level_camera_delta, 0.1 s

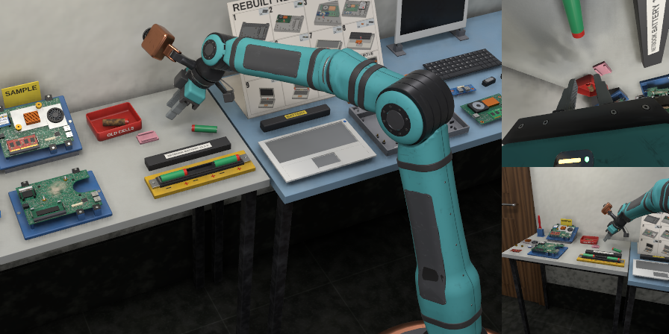R -151 1284 1662, -57 82 6, 1 8 -100, 32. Camera 1351, 2 66 75, 100 -4 0

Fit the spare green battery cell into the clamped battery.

R561501497495504501500
